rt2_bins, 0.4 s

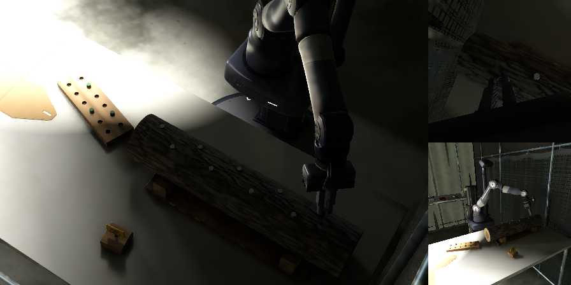R 534 410 181, 26 23 -94, 66 -75 0, 11. Base. Camera 1346 561 1519, -50 -28 -82, -55 84 5

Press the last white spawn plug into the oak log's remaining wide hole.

0 128 128 119 128 128 128 195 128 128 128
